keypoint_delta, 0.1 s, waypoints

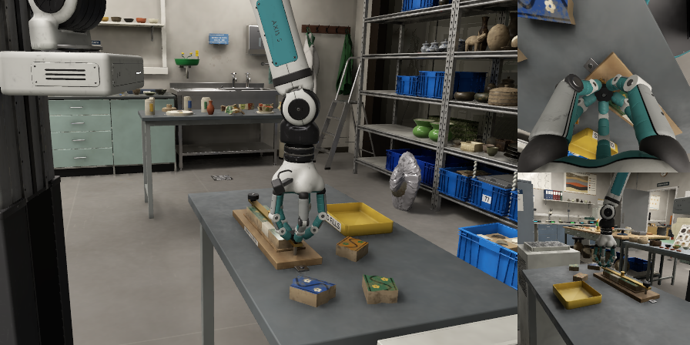R 81 331 883, 0 100 0, -16 0 99, 23, tips 0 -19 146, 19 -6 146, 12 16 146, -12 15 145, -19 -6 146. Base. Camera 397, 0 23 97, 100 -2 0

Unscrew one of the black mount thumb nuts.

R499499501517501526483501472t500501499i498500499m499498499r501498499l501501499 B501500500
